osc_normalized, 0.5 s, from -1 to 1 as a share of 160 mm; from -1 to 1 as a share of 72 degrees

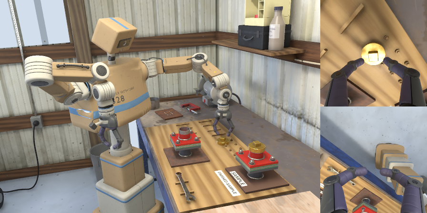R 301 -303 242, 0 0 -100, -100 0 0, 24, tips 0 -21 130, 0 20 130. L 450 376 75, 0 0 -100, 98 18 0, 42, tips 0 30 146, 0 -29 147. Base. Camera 1109 -952 740, -61 73 -32, 78 62 -7

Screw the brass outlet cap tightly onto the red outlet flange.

[0.000, 0.000, 0.000, 0.000, 0.000, 0.000, 0.61, 0.000, 0.000, 0.000, 0.000, 0.000, 0.000, 0.000, 0.001, -0.140, 0.000, 0.001, 0.011, 0.33, 0.000, 0.000, 0.000, 0.000, 0.000, 0.000, 0.000, 0.000, 0.000]
